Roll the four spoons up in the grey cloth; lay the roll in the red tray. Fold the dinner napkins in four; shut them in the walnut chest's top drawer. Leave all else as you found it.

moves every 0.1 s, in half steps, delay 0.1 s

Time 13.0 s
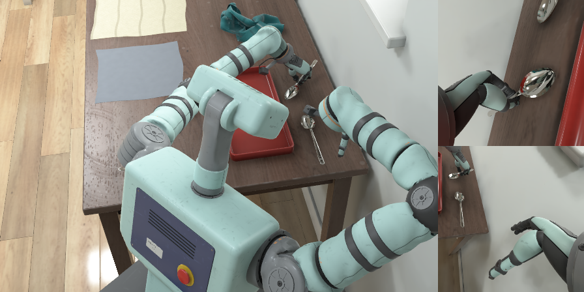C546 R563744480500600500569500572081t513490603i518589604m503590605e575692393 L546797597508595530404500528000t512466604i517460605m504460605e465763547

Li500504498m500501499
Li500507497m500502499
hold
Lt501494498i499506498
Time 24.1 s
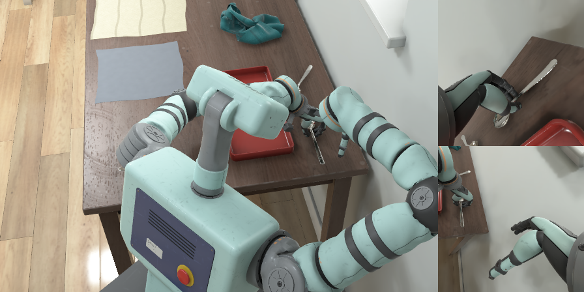C546 R563744480500600500569500572081t513490603i518589604m503590605e575692393 L550796539498599511401500483011t513473604i518450605m503449605e458772546

Li500505500m500505500
Lt500496500i500505500m500505500
Lt500501500i500501500m500505500
Lt500497499i500502499m500500499
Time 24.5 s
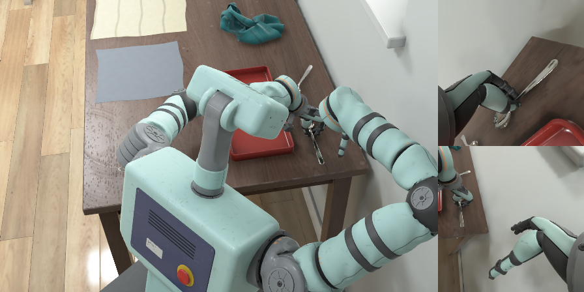C546 R563744480500600500569500572081t513490603i518589604m503590605e575692393 L550796539498599511401500483004t513471605i518454606m503454605e458772546

Lt501492497i499504498m501500499
Lt501487496i499506498m501501499
Li499506498m500502499
Lt501490497i500507497m500503498
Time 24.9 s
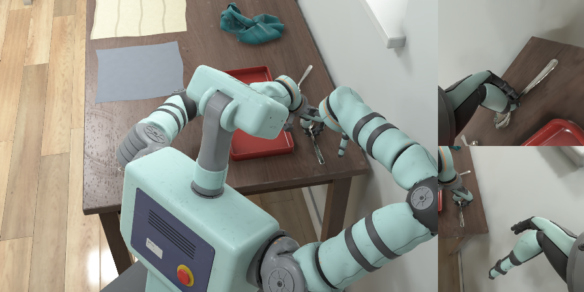C546 R563744480500600500569500572081t513490603i518589604m503590605e575692393 L550796539498599511401500483002t513469604i517455605m504454605e458772546

Li500508497m500504498
hold
Lm500503499
hold
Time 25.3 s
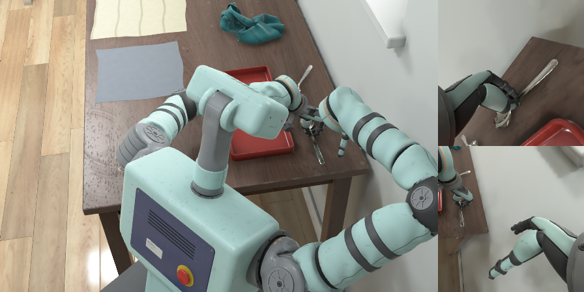C546 R563744480500600500569500572081t513490603i518589604m503590605e575692393 L550795539498599511401500483001t513469604i518455605m504455605e458772546

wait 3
L499500498
L499502498
hold
L499504498
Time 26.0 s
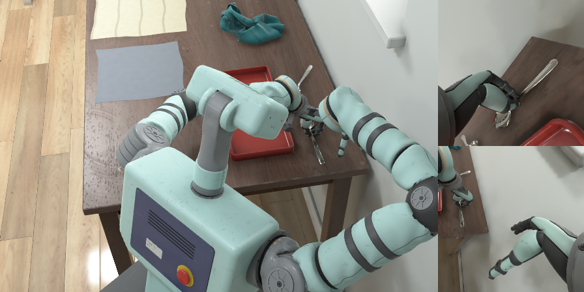C546 R563744479500600500569500572081t513490603i518589604m503590605e575692393 L549796539498599511401500483001t513469604i518455605m503455605e458772546

hold
hold
hold
hold
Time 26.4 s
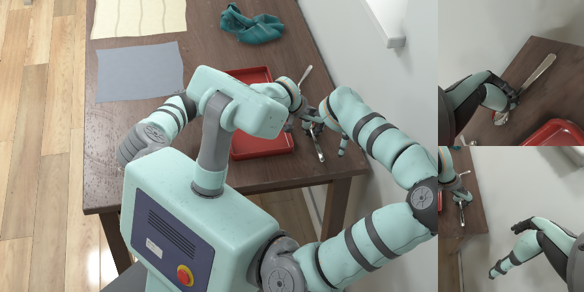C546 R563744480500600500569500572081t513490603i518589604m503590605e575692393 L550797539498599511401500483000t513465603i518458605m503457604e458773546

Lt501494498
Lm500501500
Li499505498
L500494500
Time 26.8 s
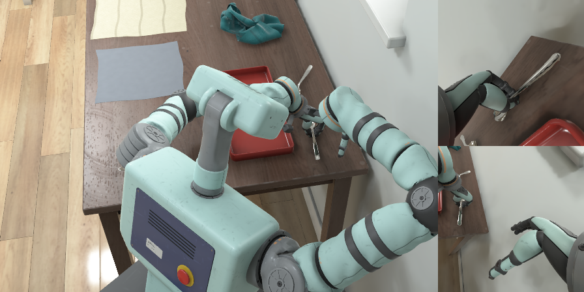C546 R563744480500600500569500572081t513490603i518589604m503590605e575692393 L550796539498599511401500483000t513465603i518458605m503457604e458773546

L500492500t501494498
L499488498
L496482498i500506498m500501499e504500499
L496480498
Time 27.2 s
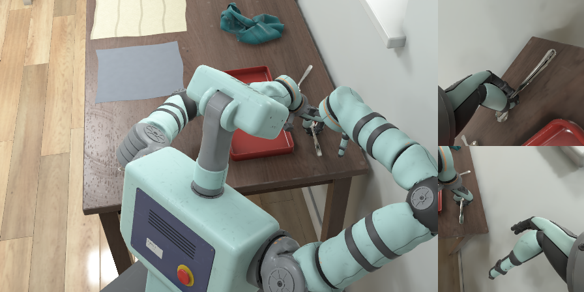C546 R563744480500600500569500572081t513490603i518589604m503590605e575692393 L550795539498599511401500483000t513465603i517457605m503457604e458772546

L499478498t501497499i500504499
L499476498t501500500i500502499m500499501
L499476498
L499478498
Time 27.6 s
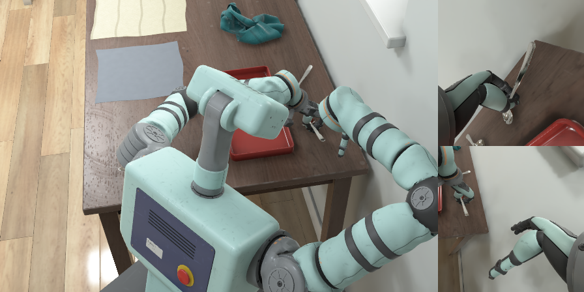C546 R563744480500600500569500572081t513490603i518589604m503590605e575692393 L549791539498599511401500483000t513466603i518458605m503457604e459770547

L499482498
L499488498
L499490498
hold
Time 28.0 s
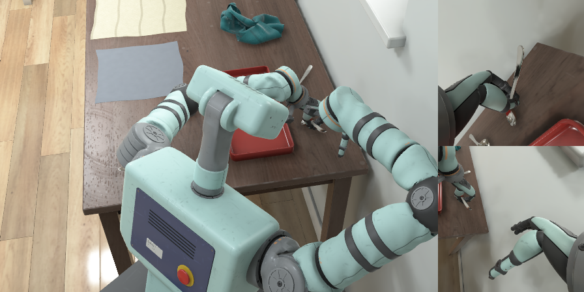C546 R563744480500600500569500572081t513490603i518589604m503590605e575692393 L549788539498599511401500483000t513466603i518458605m503457605e459768547

hold
hold
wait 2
L499498498
hold
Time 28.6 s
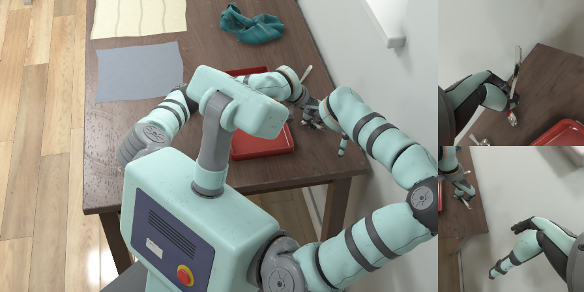C546 R563744480500600500569500572081t513490603i518589604m503590605e575692393 L549788539498599511401500483000t513466603i518458605m503457605e460768547

hold
hold
L499500498
L499504498
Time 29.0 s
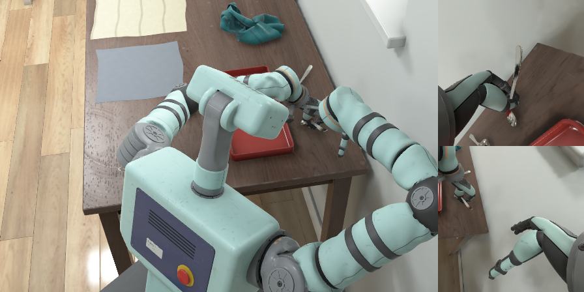C546 R563744480500600500569500572081t513490603i518589604m503590605e575692393 L550788539498599511401500483000t513466603i518458605m503457605e460768547

L499510498
L497516500
L497520500
L499522498
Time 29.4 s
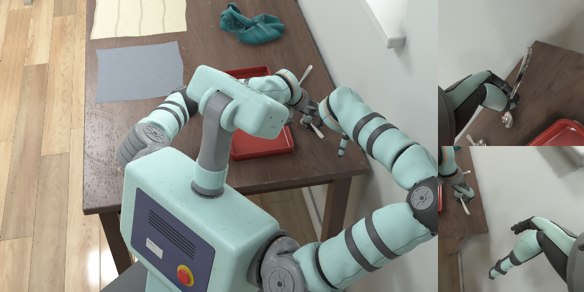C546 R563744480500600500569500572081t513490603i518589604m503590605e575692393 L549791539498599511401500483000t513466603i518458605m503457605e459770547

L499520498t500498500
L499518498
L499512498t500497499
L499506498i499503499m500501499
